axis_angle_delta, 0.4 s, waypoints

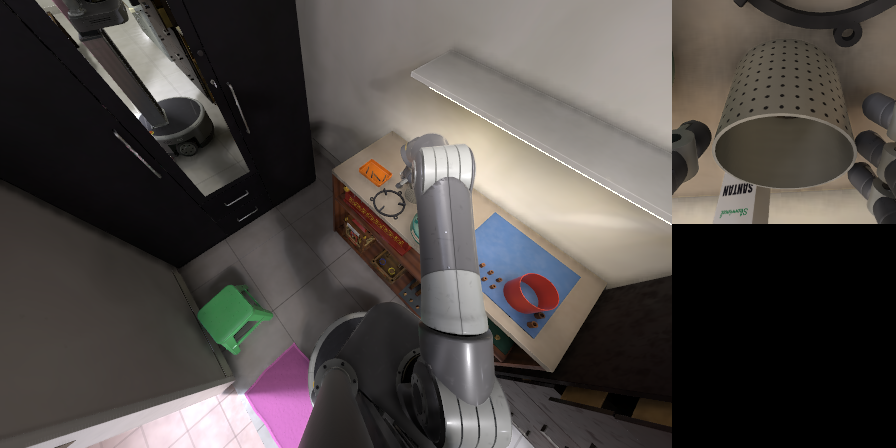R 734 318 72, 37 -17 -91, 41 91 -1, 110, tips 0 -68 176, 30 66 178, 0 65 178, -30 65 178. Base. Camera -10 198 906, 37 30 -88, 64 -77 0

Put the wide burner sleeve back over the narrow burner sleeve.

position: 0.0 0.0 0.0; rotation: 0.82 -0.47 0.33 0.1; gripper: 8.7; thumb: 0.0 1.2 0.0; index: 0.0 -1.1 0.0; middle: 0.0 -1.2 0.0; ring: 0.0 -1.2 0.0
base: 0.0 0.0 0.0
